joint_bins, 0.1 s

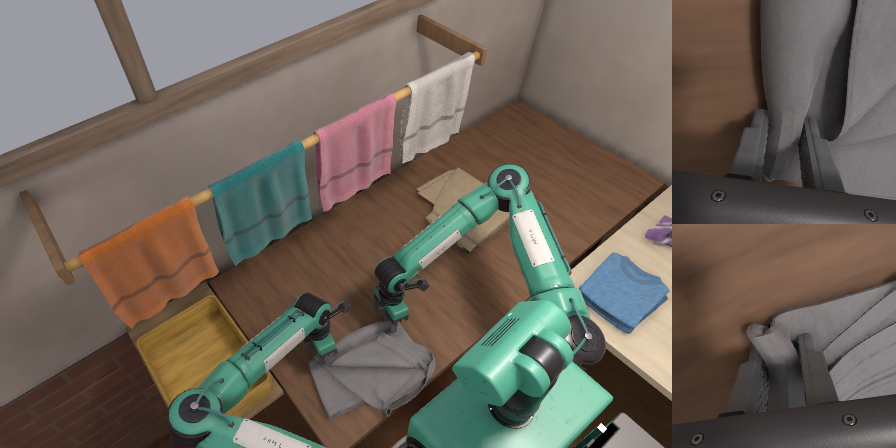R joints 107 30 -117 118 -77 64 3, 446 -77 18, -12 8 -99, -97 20 14, 23. L joints 98 36 -108 113 100 -76 -28, 485 123 18, -14 -3 -99, -97 19 13, 24. Torso joints 464. Base. Camera -29 412 1258, 54 -37 -76, -60 -80 -4

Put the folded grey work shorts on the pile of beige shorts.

128 128 128 129 128 128 129 35 128 128 128 129 128 128 128 32 128 128 128 128
